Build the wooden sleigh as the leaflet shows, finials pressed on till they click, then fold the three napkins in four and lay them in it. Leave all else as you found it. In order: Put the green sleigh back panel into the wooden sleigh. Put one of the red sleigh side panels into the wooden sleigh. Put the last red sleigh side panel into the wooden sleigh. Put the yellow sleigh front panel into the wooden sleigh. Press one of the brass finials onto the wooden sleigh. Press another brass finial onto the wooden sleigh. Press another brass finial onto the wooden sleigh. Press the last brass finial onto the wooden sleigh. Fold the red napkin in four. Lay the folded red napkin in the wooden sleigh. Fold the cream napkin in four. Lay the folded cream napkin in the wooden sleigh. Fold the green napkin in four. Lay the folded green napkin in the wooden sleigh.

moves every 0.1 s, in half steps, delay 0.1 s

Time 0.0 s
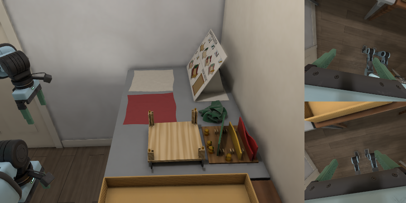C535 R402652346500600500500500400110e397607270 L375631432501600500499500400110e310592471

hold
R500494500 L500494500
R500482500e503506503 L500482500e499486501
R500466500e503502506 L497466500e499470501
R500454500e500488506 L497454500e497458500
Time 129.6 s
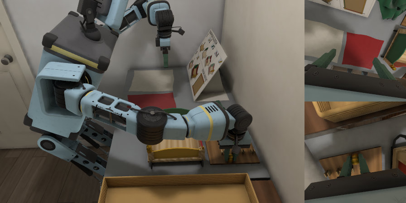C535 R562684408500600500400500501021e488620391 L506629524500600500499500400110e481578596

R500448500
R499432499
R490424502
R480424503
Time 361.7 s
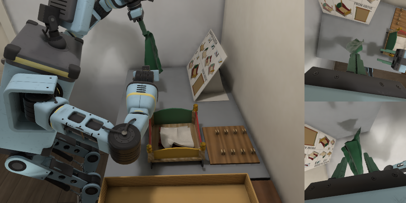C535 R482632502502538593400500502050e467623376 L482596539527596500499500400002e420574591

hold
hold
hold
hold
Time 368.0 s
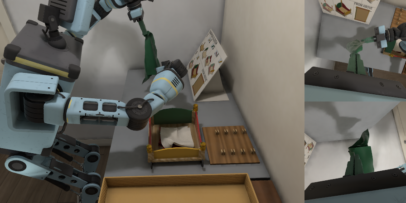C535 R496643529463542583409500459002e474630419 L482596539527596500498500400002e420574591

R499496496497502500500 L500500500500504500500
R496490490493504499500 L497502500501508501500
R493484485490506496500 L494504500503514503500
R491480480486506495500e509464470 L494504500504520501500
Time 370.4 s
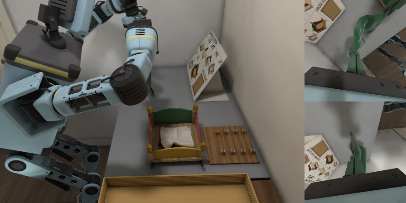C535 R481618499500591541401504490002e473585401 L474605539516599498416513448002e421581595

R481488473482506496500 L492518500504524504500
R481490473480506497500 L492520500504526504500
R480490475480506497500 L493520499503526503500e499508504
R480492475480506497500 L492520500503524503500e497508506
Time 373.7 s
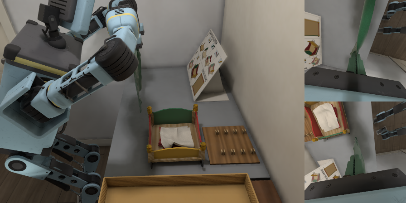C535 R468612481509600499400509501002e467569405 L469619539509600499400509501002e421589597

R507532498500500503500 L508530500
R508536500 L510534501501500501500
R510538498 L511534500
R513538498501500501500 L514534500e507510496
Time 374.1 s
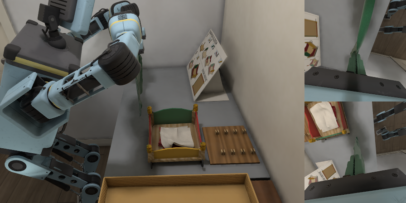C535 R470619481507600499400507501002e469573404 L471625539507600500400507502002e422593597

R516536498 L517532500e507510496
R520532500 L520530500501500501500e510508493
R523530500501502501500e506514497 L524528498
R525530500 L525526500
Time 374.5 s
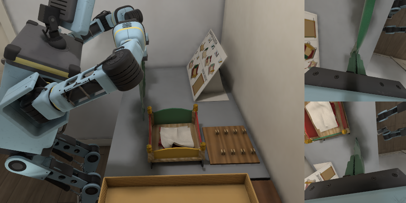C535 R473627481506600500400506501002e471577403 L475632539506600501400506502002e424594596

R528528500 L528526500499500501500
R528528500499500501500 L528526500
R530526498 L528522500
R530526498 L528522500
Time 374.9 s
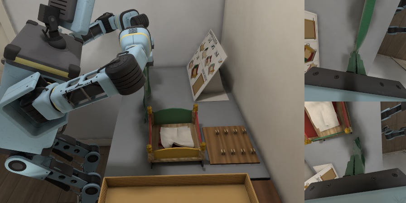C535 R479633481505600500400505502002e472581404 L481637539506600500400505502002e427597594

R530524498501500501500 L528522500501500501500
R531524500 L530524498
R531524500 L531524500
R530524501 L531522500
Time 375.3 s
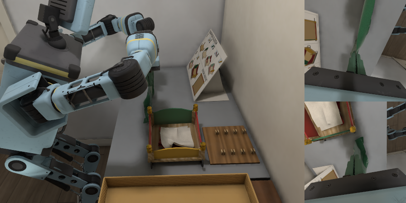C535 R486638481504600500400504502002e474585404 L487643538504600501400504502002e431600591

R531522500500500500500 L528520500499500501500
R531524500 L528522500
R531524500499500501500 L531522500
R531524500 L531522500
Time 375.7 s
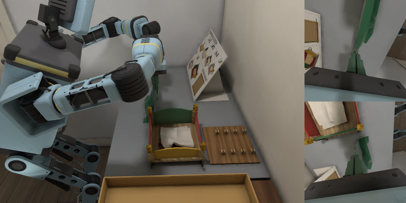C535 R493643481504600500400504502002e475588405 L494647538503600500400503502002e434602587

R531524500501500501500 L530522498
R530524498501500501500 L528522500501500501500
R530522498 L531522500
R531524500 L531522500
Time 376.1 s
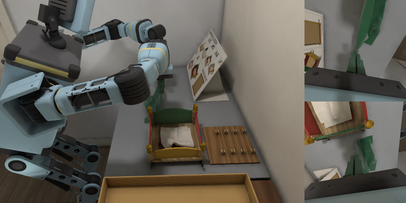C535 R499648480503600500400503502002e475592406 L500652538503600501400503502002e437604583

R531524500499500501500 L528524500499500501500
R531524500 L528524500
R531524500501502501500 L530522498
R531524500501502501500 L531520500501500501500e517502471
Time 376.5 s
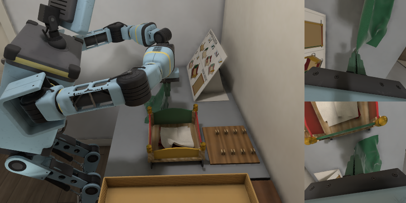C535 R506653480502600500400502501002e476596409 L506657538502600500400502502002e440607578

R530522498 L531522500e514502472
R528522500 L528522500
R528520500501500501500 L525520500
R523518500 L520516500
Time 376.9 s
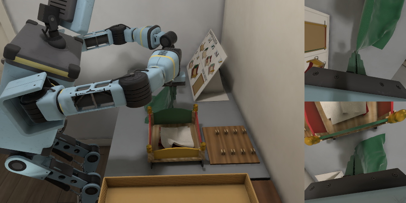C535 R512658480501600500400501502002e477599412 L513662538501600501400501502002e444608572

R514512500 L514510500
R506504500 L507504501500500500500
L503500500
R501500499
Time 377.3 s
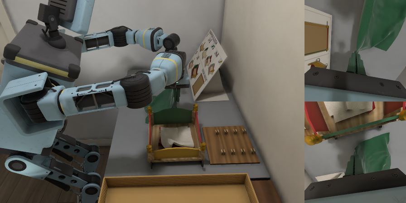C535 R515660480500600501400500502002e477600413 L515664538501600501400501502002e445609570

R501500499499500501500
hold
hold
hold
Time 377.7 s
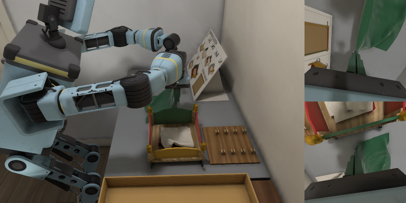C535 R515660480500600500400500502002e477600413 L515664538501600501400501502002e445609570

R494500500500500497500 L494500500
R489500500 L490502499
R482500502500500494500 L483502500499500501500
R475500500500500492500 L476502499
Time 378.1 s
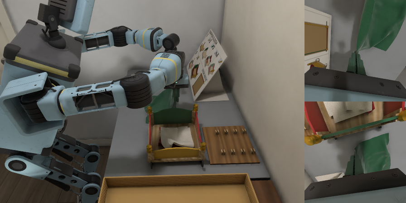C535 R514660480501600500400501502002e477600411 L514664538501600501400501502002e444609572

R470500499500500489500e498484479 L473502499
R470500499500502489500e498482484 L473502499500500503500
R470500499500500492500 L473502499
R472500500500500492500 L473504499
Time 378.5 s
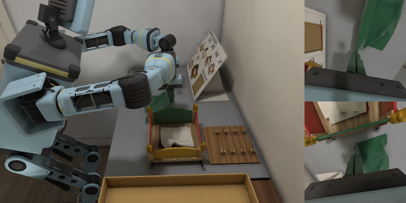C535 R508660480509600500400509502002e476597408 L509664538500600500400500502002e442610575

R470504499500500489500 L473506499
R470506499500500489500 L475508498
R472510500500500489500 L475510498e488498519
R473512499500500489500 L475512498
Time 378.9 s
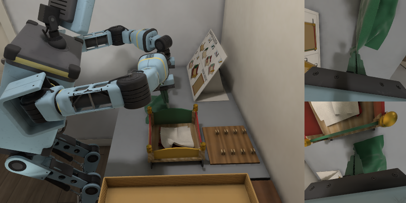C535 R501661480517599500401517502002e476595405 L503665537500600500400500502002e439610581

R473514499500500489500 L476512499
R473516499498500490500 L477516497
R475518500498500490500 L479516499
R475518500500500489500 L479516499
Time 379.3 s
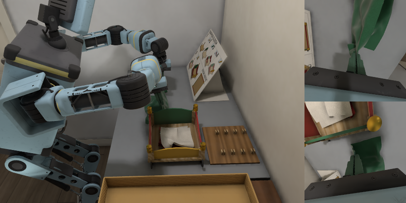C535 R495665480525597499403525501002e476595405 L498668537500600500400500501002e437612584

R475516500500500489500 L479516499
R476518499500500489500 L479518499
R477520497500500489500 L480518500
R479522499500500489500 L482520499
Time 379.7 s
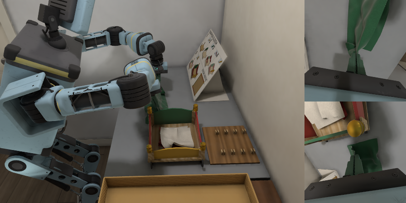C535 R490668480533594499406533501002e476596406 L493672537500600500400500502002e434614586

R480522500500500489500 L483520497
R480524500500500489500 L483520497
R482524499500500489500 L484522499
R483526497498500490500e502506516 L486524500
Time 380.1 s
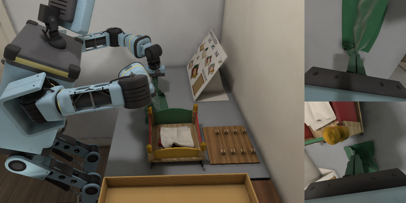C535 R486673479541591499409541501002e477598408 L490676536499600500400499501002e433616588

R484528499500500492500 L490524499
R486528500500500492500 L490524499
R489528500500500492500 L493526499
R492526500500500492500 L497522500
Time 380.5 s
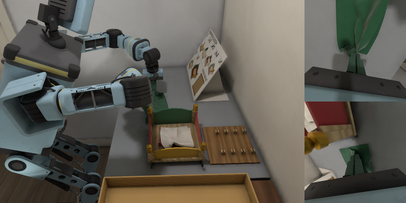C535 R482679479547588499412547501002e477601412 L487682536499600500400499502002e432618589

R494522500500500494500 L500518500
R496514499500500497500 L501514499
R499508499
hold
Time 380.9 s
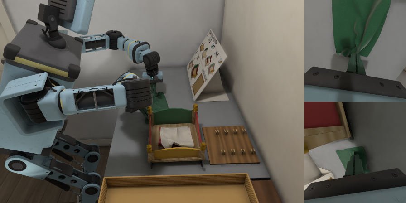C535 R481683479550587499413550501002e477603413 L487685536499600500400499502002e432620588

hold
hold
R503494500 L501494501
R506486500500500503500 L504488501
R510476501500500506500 L507480501
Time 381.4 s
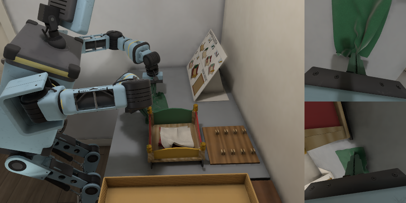C535 R482683479550587499413550501002e477603412 L488684536500600500400500502002e432619588

R514470500500500506500 L508476500
R517466500500500506500 L510472501499500499500e503482500
R518466501500500508500 L513470501e504482499
R521468501500500508500 L517470503e506482497
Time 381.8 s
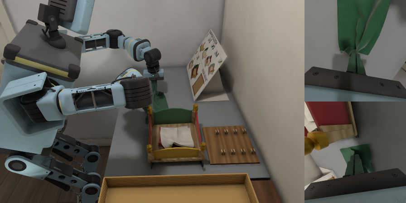C535 R485676479545589499411545501002e477598409 L490679536500600500400500501002e433616588

R524468501500500508500e497476486 L518472501
R527472501500500508500 L523474503500502497500
R530472501502500510500 L524476501
R531480500500500511500 L525480502500500497500
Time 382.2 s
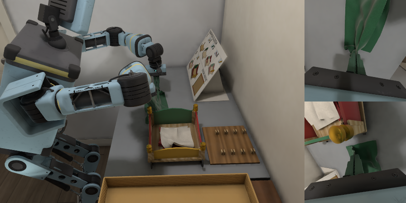C535 R490670480539592499408539501002e476595406 L494673537501600499400501502002e435613586

R534480500500500508500 L528478500
R535482501500500508500 L530482501500500497500
R535484501500500508500 L530486501501500496500
R537488499500500508500 L531490502500500494500
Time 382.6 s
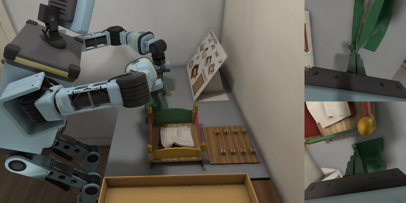C535 R497666480533595499405533501002e476594405 L500669537503600499400503502002e437612583

R538490501500500508500 L533492501
R538496501500500508500 L534494502500500497500
R538500501502500507500 L535498501501500496500
R540504499500500506500 L535502501500500494500
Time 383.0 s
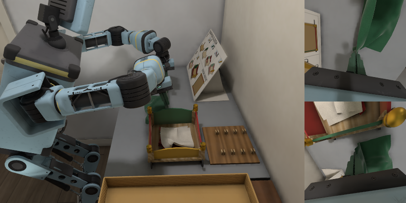C535 R505664480527596499404527501002e476596406 L507668537505600499400505502002e440611579

R541508501500500506500 L535506501
R538512501500500506500 L533510501499500496500
R538514501500500506500 L533512501500500494500
R538512501 L533512501
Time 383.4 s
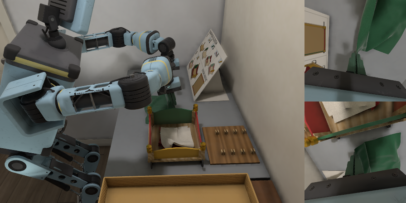C535 R514666480522598500403522501002e477599409 L514669538509600499400509502002e442613575

R535512501500500503500 L533510501501500496500
R535514501501500504500 L530510501
R534514500501500504500 L528510502500500497500
R525510500500500503500 L524508501500500497500
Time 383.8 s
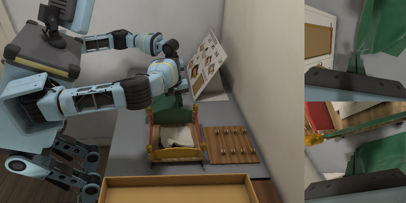C535 R522669480519598500402519502002e477602412 L521671538511599499401511502002e445614569

R516506501 L516506498500500497500
R508502500
L501502501
L501500501
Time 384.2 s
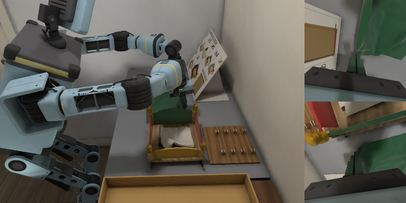C535 R525670480518598500402518501002e477603414 L523672538512599499401512502002e445615567

R500500500 L500500500
hold
hold
hold
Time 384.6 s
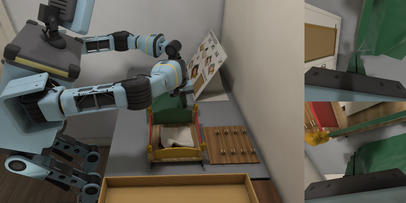C535 R525670480519598500402519501002e477603414 L523673538512599499401512502002e446615567

hold
R494500500 L497500500
R489500500 L492500500e500492508
R482498499499500499500e498488490 L484502499
R476498499500502497500 L480502500500500503500
R472498500500502497500 L476502499
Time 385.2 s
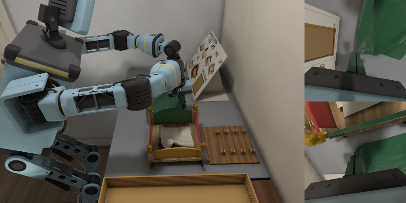C535 R522669480520598499402520501002e477601412 L521673538512599499401512502002e444613570

R470502499500500497500 L475504498499500504500
R470500499500500494500 L475502500501500504500
R469500500500500494500 L475502500
R469500500 L476502499500500503500
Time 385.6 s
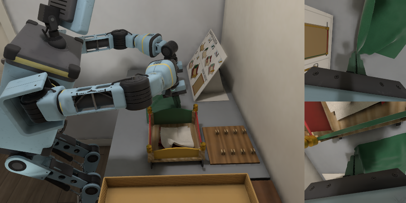C535 R516670480523597500403523502002e477600409 L516673538509600500400509502002e442614574

R469500500500500497500 L476504499499500504500
R470502499500500494500 L476504499
R470504499500500494500 L476504499500500503500
R472504500500500494500 L476504499
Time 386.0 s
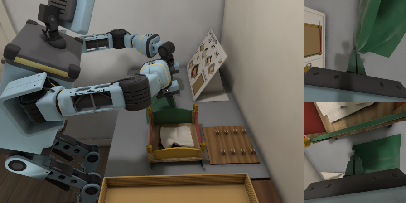C535 R509670480526596500404526502002e477599407 L511674538507600500400507501002e440614577

R472502500500500494500 L476506499500502503500
R472504500498500493500 L476506502500500503500
R469504500498500493500 L475506500500500503500
R469506500500500492500 L476506499500500503500
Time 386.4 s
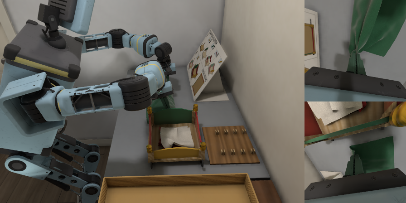C535 R503671480531595499405531502002e476598406 L506675537506600500400506501002e438615581

R470506499501500493500e499490501 L476508499500500503500
R473508499500500494500 L477508500500500503500
R472508500498500493500 L477508500500500503500
R472514500498500493500 L477512500
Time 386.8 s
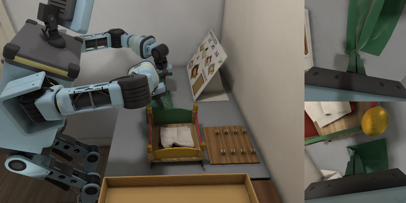C535 R497672480536593499407536502002e476597407 L501676537504600500400504501002e436616583

R473512499500500492500 L479510499500500503500
R475514498500500492500 L479512499
R475516500500500492500 L479512499500500503500
R475518500501500493500 L480514500500500503500
